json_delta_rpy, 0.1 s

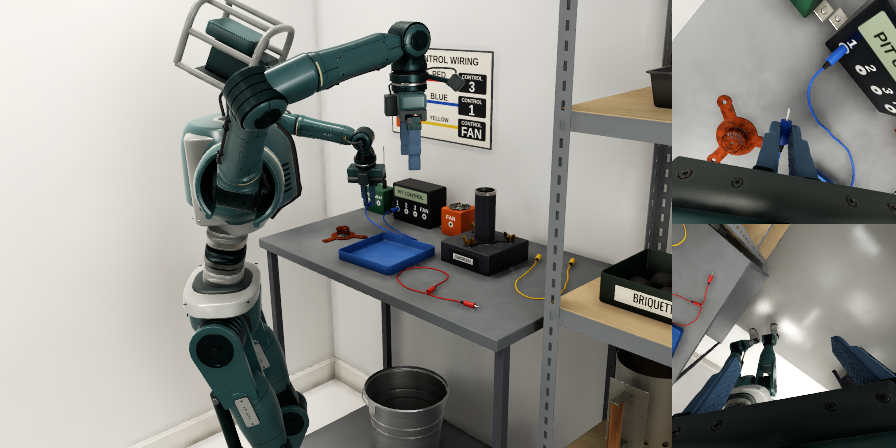R 383 -327 441, 0 0 -100, 0 -100 0, 110. L 358 518 97, 7 14 -99, 94 -34 2, 11. Base. Camera 223 -1622 752, 1 95 -32, 100 -3 -5

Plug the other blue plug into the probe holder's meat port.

{"left": {"position": {"x": -3.0, "y": 23.6, "z": -3.7}, "rotation": {"roll": 0.0, "pitch": -0.2, "yaw": -7.6}, "grip": 0.00}}
